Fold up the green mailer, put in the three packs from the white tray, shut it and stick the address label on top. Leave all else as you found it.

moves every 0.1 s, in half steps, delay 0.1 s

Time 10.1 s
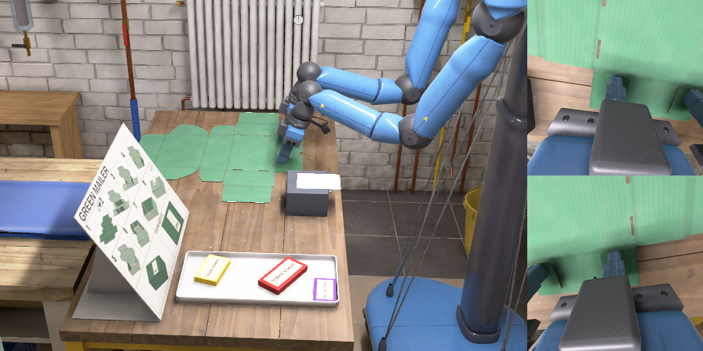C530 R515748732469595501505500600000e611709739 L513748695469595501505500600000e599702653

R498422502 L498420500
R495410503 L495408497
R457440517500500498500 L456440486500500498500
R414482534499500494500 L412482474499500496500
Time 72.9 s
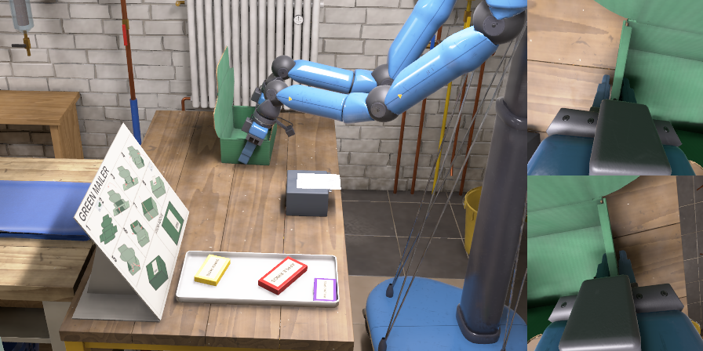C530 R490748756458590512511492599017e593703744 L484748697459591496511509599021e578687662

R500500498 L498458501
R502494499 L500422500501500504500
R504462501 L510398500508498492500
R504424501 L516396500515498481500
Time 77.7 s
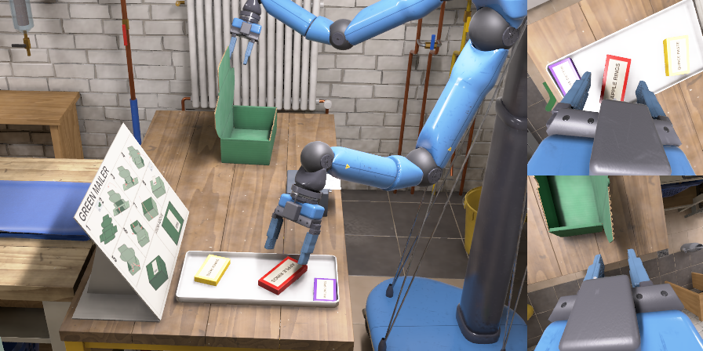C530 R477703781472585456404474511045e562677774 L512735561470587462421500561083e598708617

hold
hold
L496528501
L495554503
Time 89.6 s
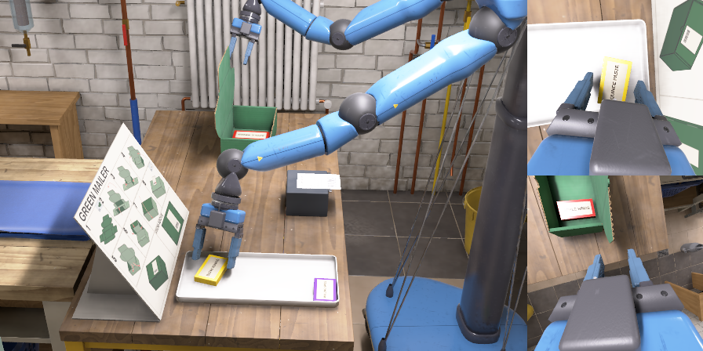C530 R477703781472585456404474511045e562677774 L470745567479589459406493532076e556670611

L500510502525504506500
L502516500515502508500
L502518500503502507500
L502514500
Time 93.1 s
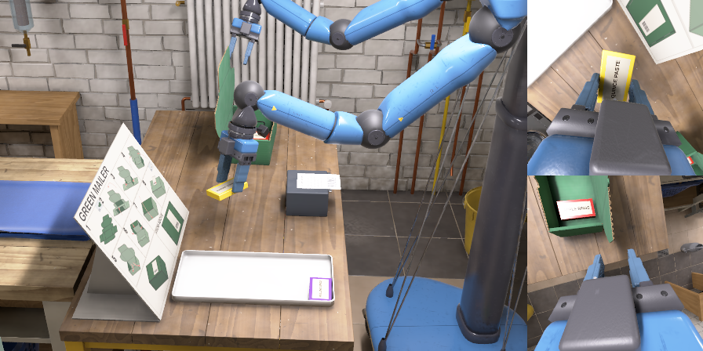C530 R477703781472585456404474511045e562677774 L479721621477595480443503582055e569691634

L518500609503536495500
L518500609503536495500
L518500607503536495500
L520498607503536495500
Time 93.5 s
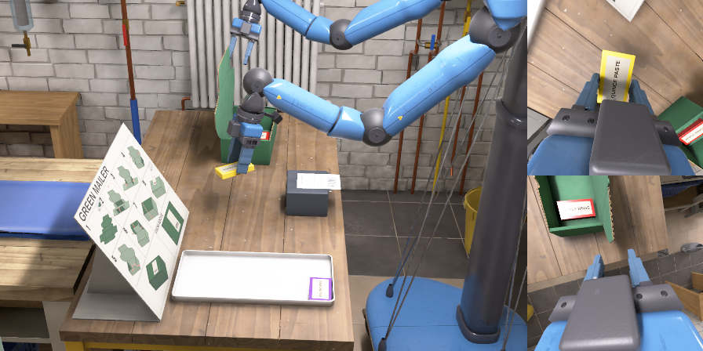C530 R477703781472585456404474511045e562677774 L483722645476596488468503595055e571692643

L520498607505536497500
L519500611505536497500
L516500617503534497500
L511502622503528497500
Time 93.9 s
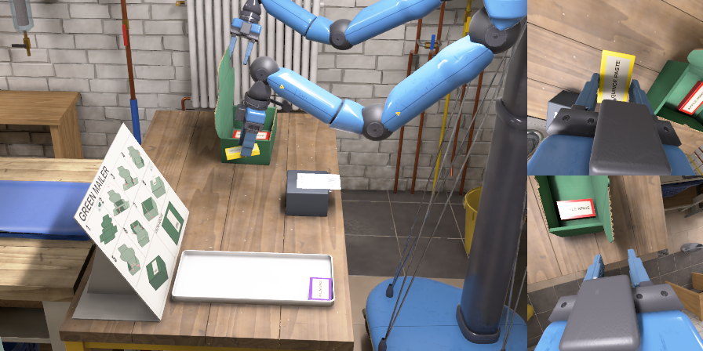C530 R477703781472585456404474511045e562677774 L487722670477597497495501600055e572692652

L507506629503522497500
L499508629500514498500
L493508628
L490508623502502500500
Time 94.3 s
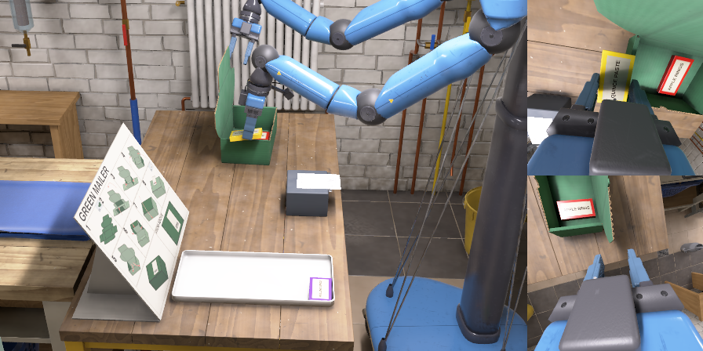C530 R477703781472585456404474511045e562677774 L488724698480598501510501600055e569683666

L490508606
L493504566
L498500526
hold
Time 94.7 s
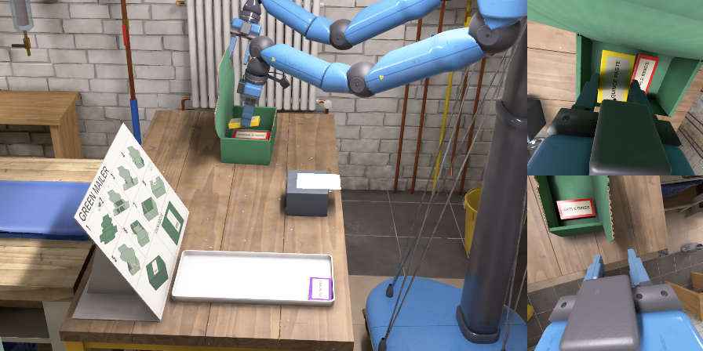C530 R477703782472585456404474511045e562677774 L486725718480598502510501599055e566672675

hold
hold
hold
L498540501
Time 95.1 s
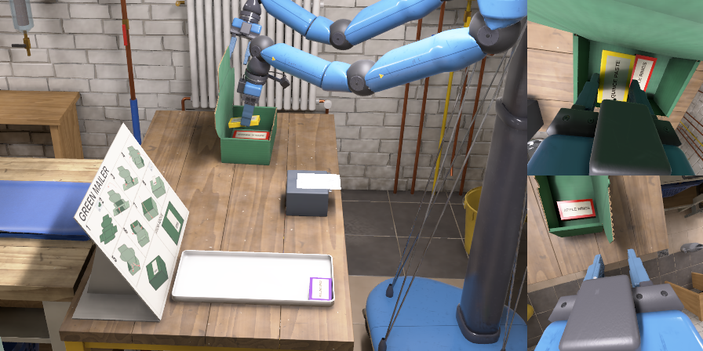C530 R477703781472585456404474511045e562677774 L486725717479598502510500599055e566673674

L496582501
L496594499501500502500
L495586497503500505500
L497564497503500505500
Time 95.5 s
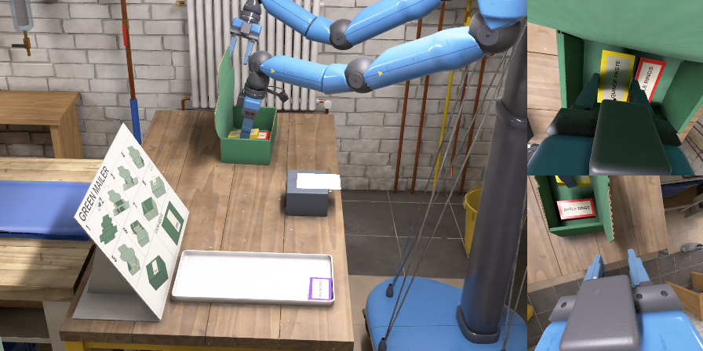C530 R477703781472585456404474511045e562677774 L485739718479598502510500599055e565671675

L500536500503500505511
L502520499
L502510499
hold
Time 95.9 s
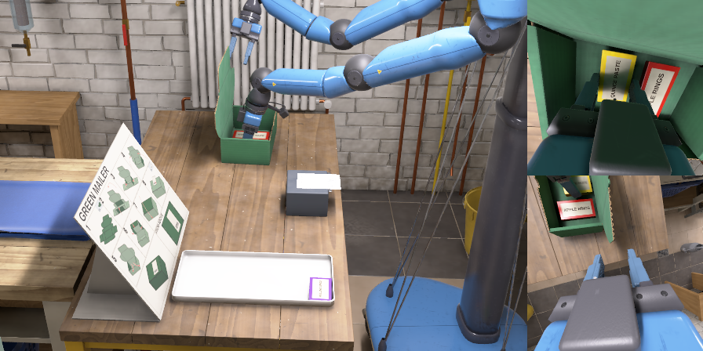C530 R477703781471585456404474511045e562677774 L485749717476597504510498599066e564669675

hold
hold
hold
hold
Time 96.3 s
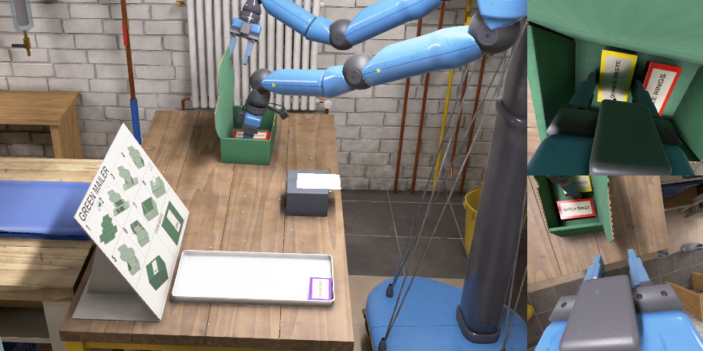C530 R477703781472585456404474511045e562677774 L485750718476597504510498599066e564668675

hold
L502466500498500500500
L504432499
L507420497498500500495
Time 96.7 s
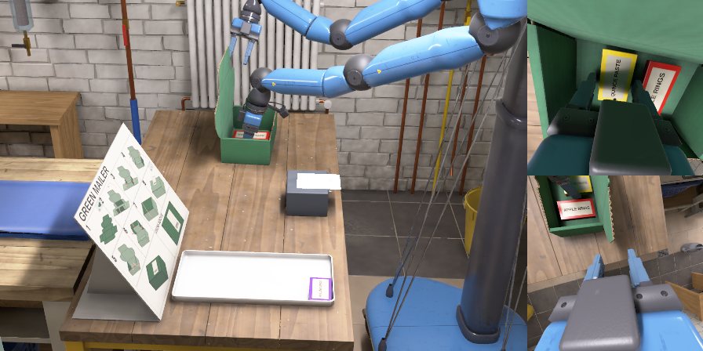C530 R477703781472585456404474511045e562677774 L485744718477597503510499599066e566674674

L511414486
L515404469
L515426436501500506500
L509464399500500516500
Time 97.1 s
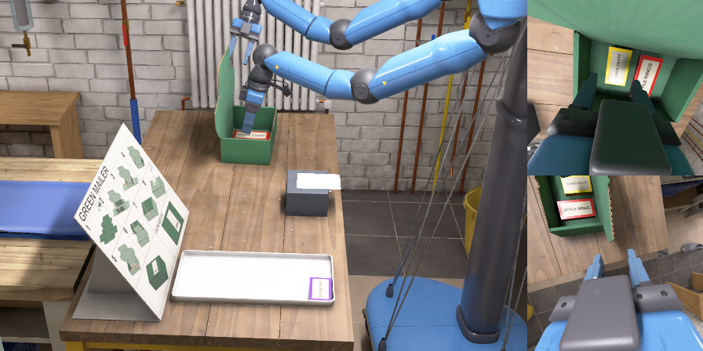C530 R477703781472585456404474511045e562677774 L487725713475597503510499599061e571683669

L506492376501500521500
L506496368501500523500
L512496369499492520500
L519498373499480514500
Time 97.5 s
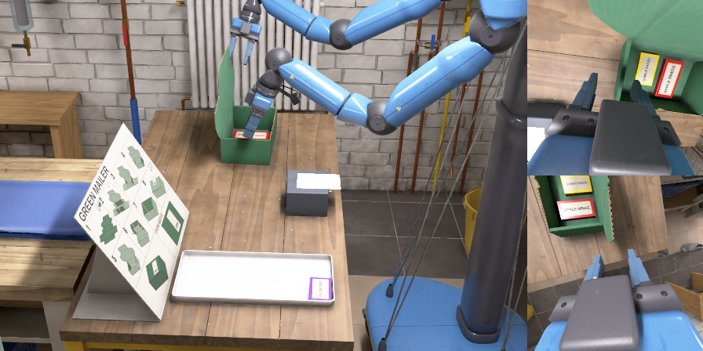C530 R477703781472585456404474511045e562677774 L489722686460592504510500600061e582699653

L526500379501472506500
L532502386500466502500
L534502389498462500500
L534502389498462500500
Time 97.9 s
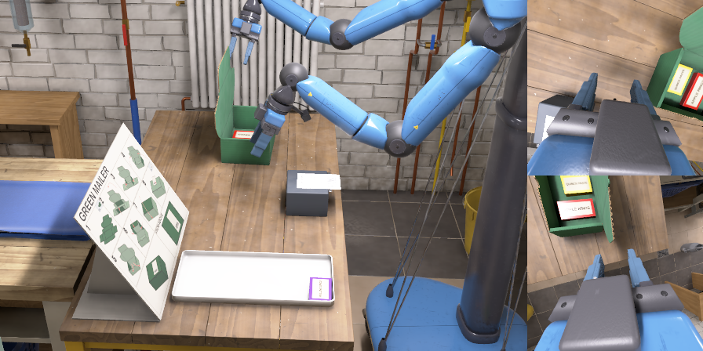C530 R477703781472585456404474511045e562677774 L495722660456590495488500599061e590706644

L535502391500462500500
L537502392500462500500
L535500391498462500500
L535500393498462500500
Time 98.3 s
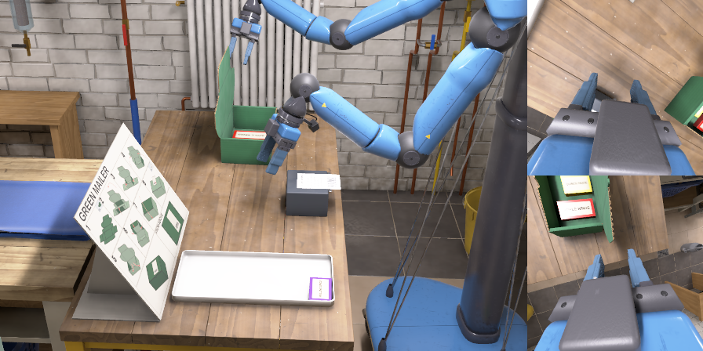C530 R477703781472585456404474511045e562677774 L503723636459590483460500592061e596709637

L535500393500462500500
L537500394500462500500
L537502394498462500500
L537502394498464500500
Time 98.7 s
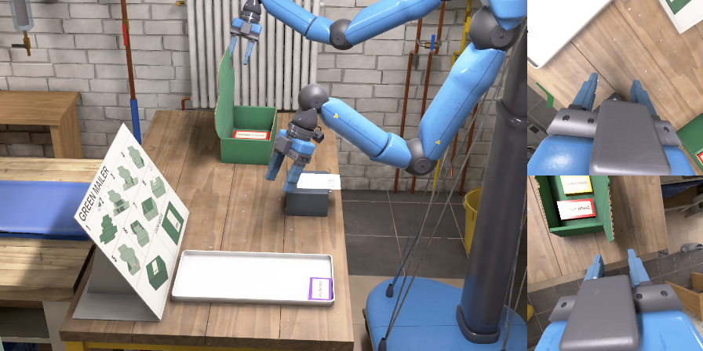C530 R477703781472585456404474511045e562677774 L509723615465590473438499579061e599710632

L537500394500464500500
L536500396500462500500
L536500396499462498500
L536500396498464500500
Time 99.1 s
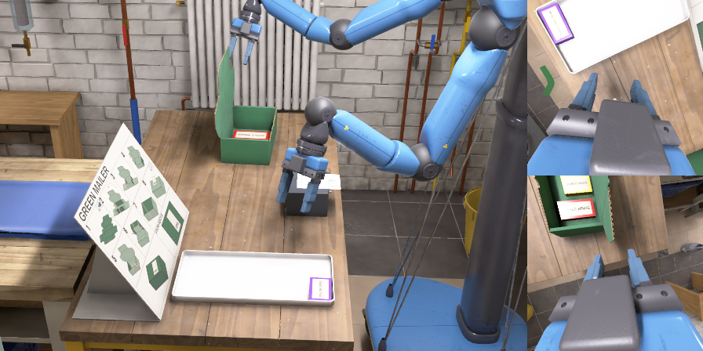C530 R477703781472585456404474511045e562677774 L518723589476590464417500555061e600710625

L536500396500464500500
L538500396500464500500
L538502396498462500500
L536502397498462500500
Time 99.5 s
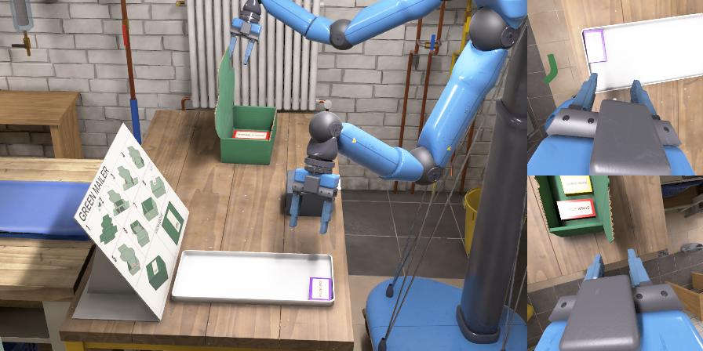C530 R477703781472585456404474511045e562677774 L527724565487590458405500530061e598709617

L530522413500470500500
L523558438500478500500
L514564464498488500500
L507536487498496500500
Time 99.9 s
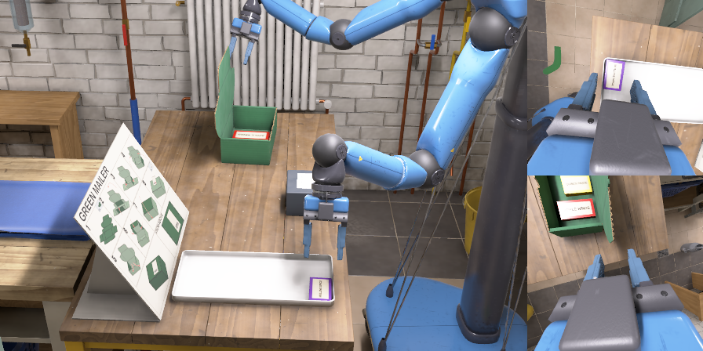C530 R477703781472585456404474511045e562677774 L533732548496590457400500509061e599708612

L502512499
hold
hold
hold
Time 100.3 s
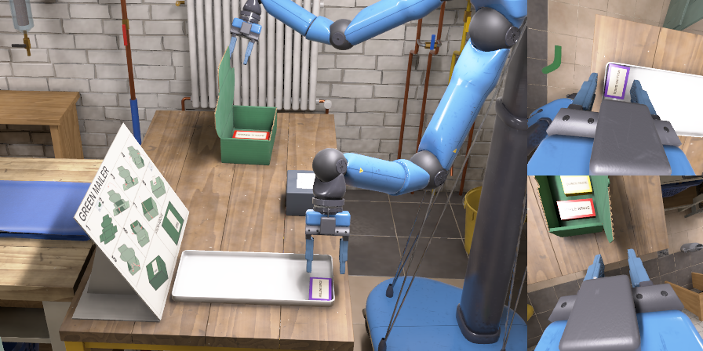C530 R477703781472585456404474511045e562677774 L533735547497590456400500508061e599708613

hold
L488528497496500501505
L479554495494502501500
L484552498496502501500
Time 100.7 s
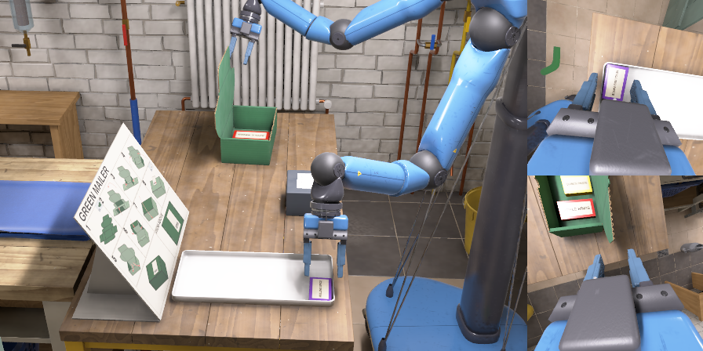C530 R477703781472585456404474511045e562677774 L531741547496589454400500509061e599708613

L494536499
L500528500
L502524500
L502526500500500500463
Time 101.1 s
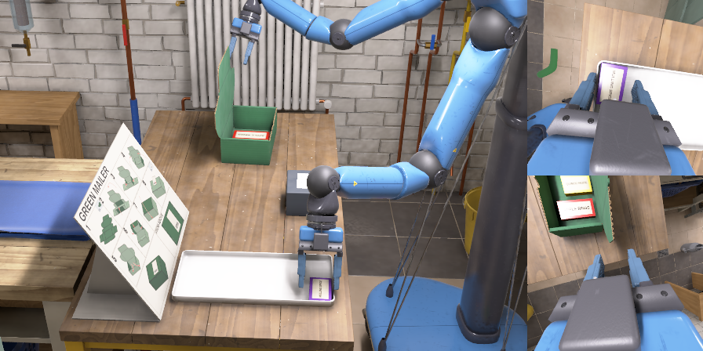C530 R477703782471585456404473511045e562677774 L530745546496588452400500509066e600708614

hold
hold
hold
hold
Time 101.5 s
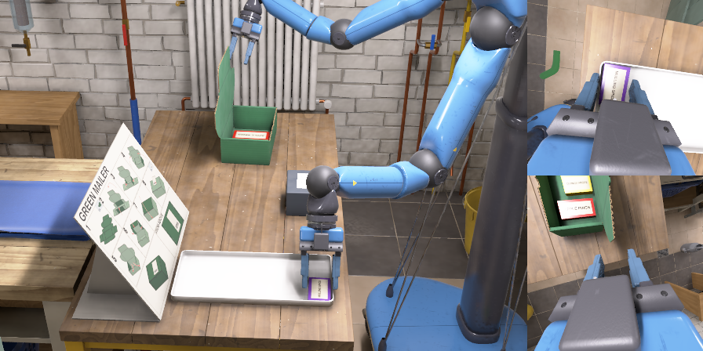C530 R477703782471585456404473511045e562677774 L531746546498587451400502508042e600708614

hold
hold
hold
hold
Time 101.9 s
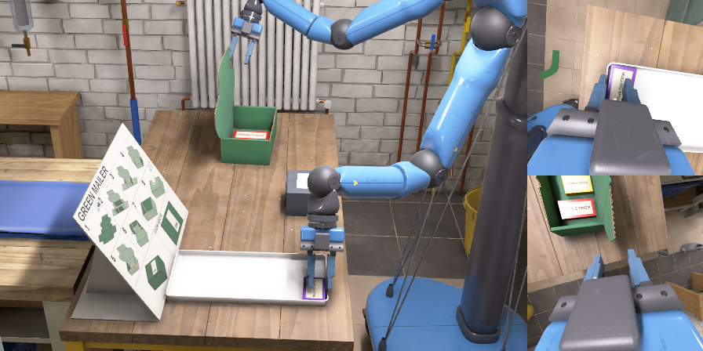C530 R478703782471585456404473511045e562677774 L531745546497587451400501508031e600709614

hold
L498514500503500486500
L498506500502500474500
L487502501500500482500
L479504501501500494503
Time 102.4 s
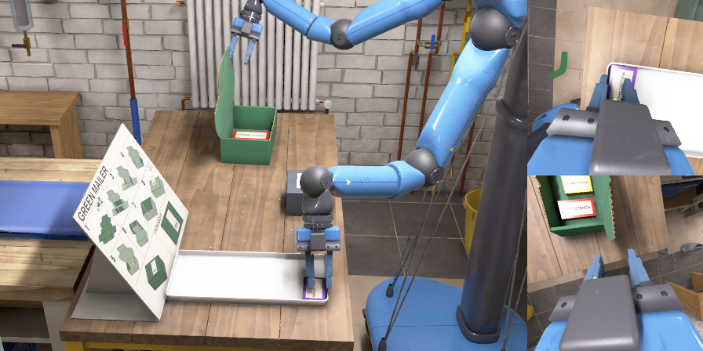C530 R477703782471585456404473511045e562677774 L531745546506587452401511509028e596707613

L479504503
L479502503
L487494501
L494484501501500502538
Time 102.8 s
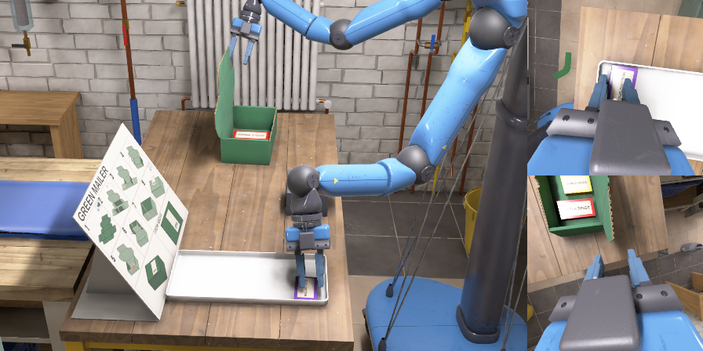C530 R477703782471585456404474511045e562677774 L525745547508587452401514509031e591704612

L488472507505500513500
L482468514507500522500
L487478511506500518500
L495490505504500509500
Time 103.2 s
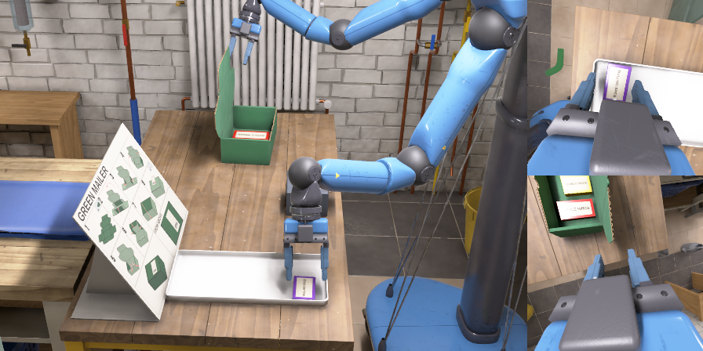C530 R477703781472585456404474511045e562677774 L522740549499589455400503509069e592705612

L498496501
hold
hold
hold
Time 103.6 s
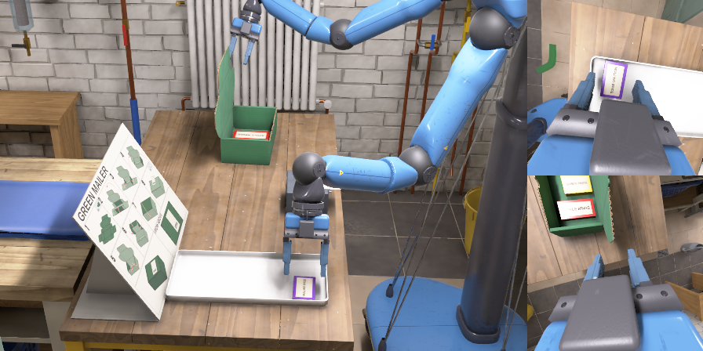C530 R477703781472585456404474511045e562677774 L522739549496590456400500509069e592705612

L500514500
L498526500
L498532500
L500532500
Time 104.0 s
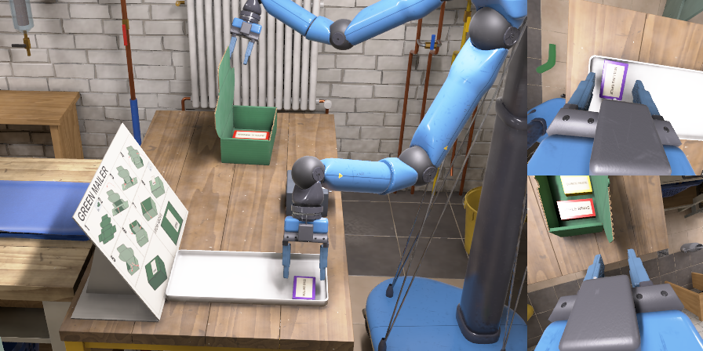C530 R477703781472585456404474511045e562677774 L522742549496590456400500509069e593705612

L501530502
L501526502
L500514500
hold
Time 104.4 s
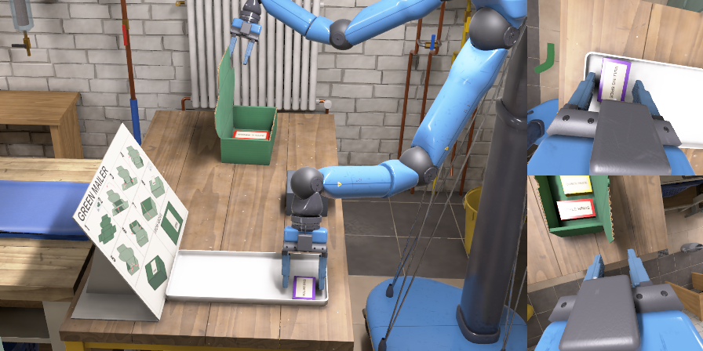C530 R477703781472585456404474511045e562677774 L522749549497590456400500509069e594705612

hold
L500498500500500500460
hold
L500500500
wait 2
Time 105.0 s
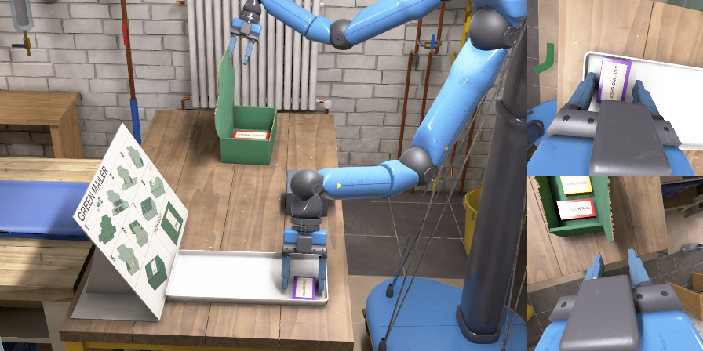C530 R477703781472585456404474511045e562677774 L521749549497590456400500509059e593705612

hold
hold
hold
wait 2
L502480500
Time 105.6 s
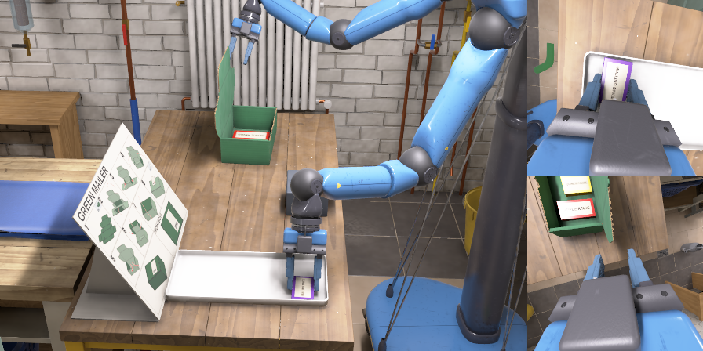C530 R477703781472585456404474511045e562677774 L521749549497590456400500509048e593705612

L500454500
L500418500
L498390508500502500500
L491396539500512500500
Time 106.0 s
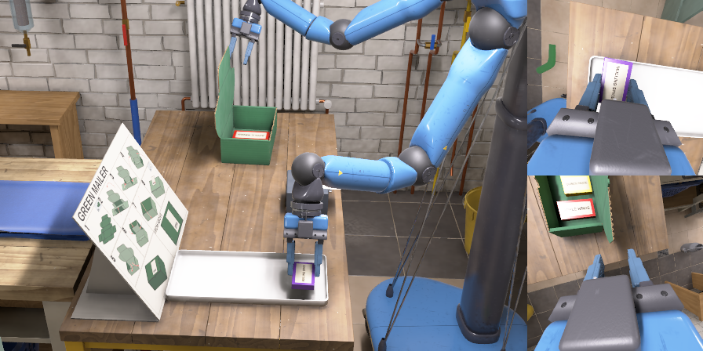C530 R477703781472585456404474511045e562677774 L521732550496590456400500510048e591704611

L481422574500524500500
L476458595500532500500
L472484602500536498500
L472496604500538498500
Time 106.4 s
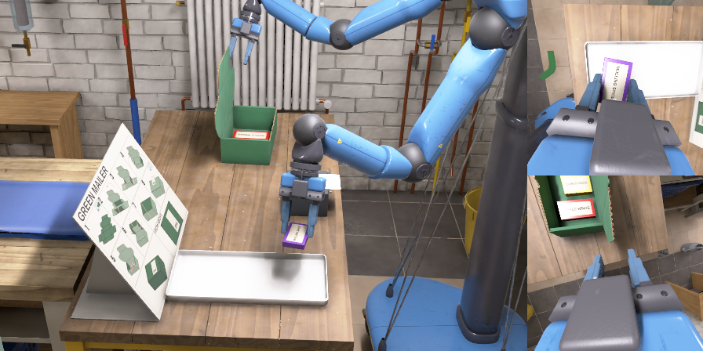C530 R477703781472585456404474511045e562677774 L516721569486590458405500532048e591705618

L474500605500536500500
L474500605500536500500
L472500604500536500500
L472500604502536500500
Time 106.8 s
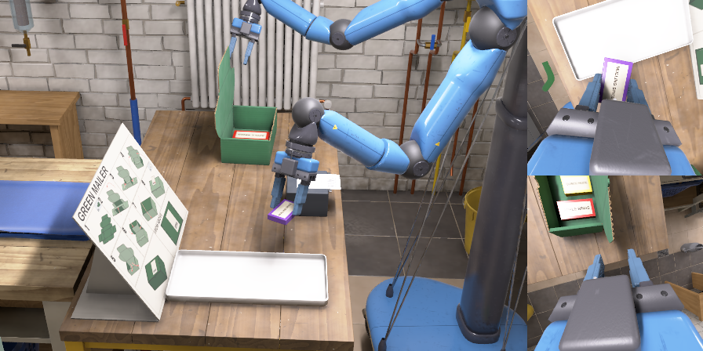C530 R477703781472585456404474511045e562677774 L510721592475590463418501557048e593708626

L474500605502538500500
L474500605500536500500
L474500605500536500500
L474498605502536500500
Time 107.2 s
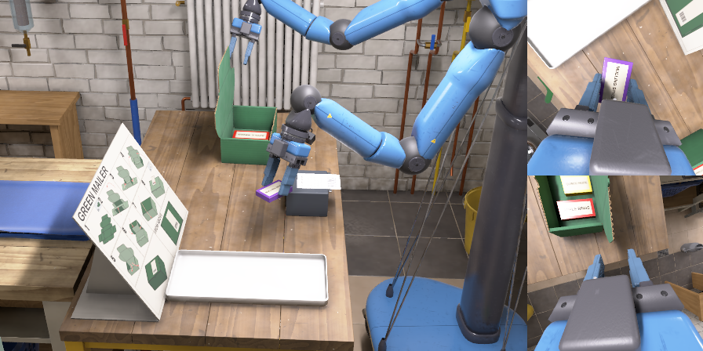C530 R477703781472585456404474511045e562677774 L504721616466590471437501578048e594708633

L476498605502536500500
L476498605500538500500
L476500605500538500500
L476500605502536500500
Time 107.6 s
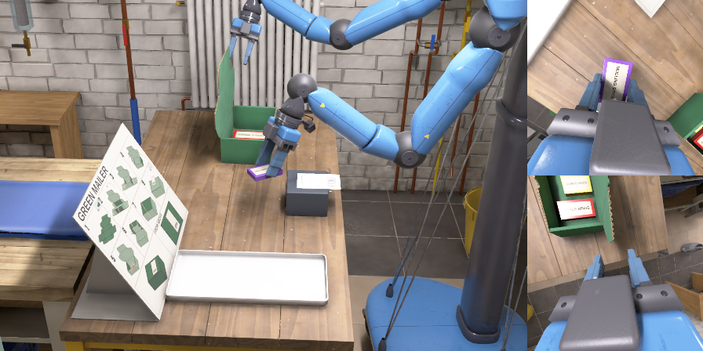C530 R477703781472585456404474511045e562677774 L499721639460590482461501592048e592707639

L474498605502536500500
L476498605500536500500
L477498608502536500500
L478500612502536500500
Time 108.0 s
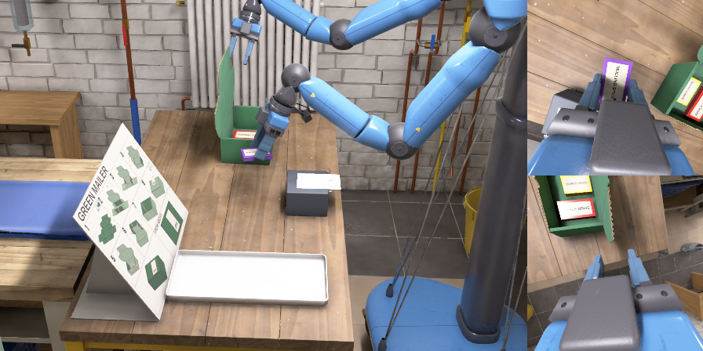C530 R477703781472585456404474511045e562677774 L493721663457590494488501599048e587704646

L479500618500534500500
L484500624500526500500
L491502629502518500500
L496506631502510500500
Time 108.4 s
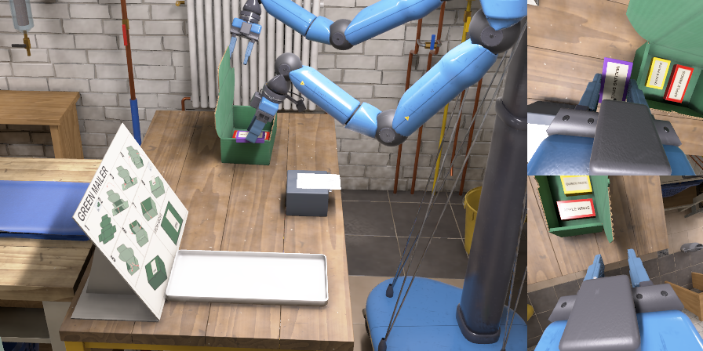C530 R477703781472585456404474511045e562677774 L490722691457590503509501600048e582698657

L499508629
L501506628
L504506626
L503506622
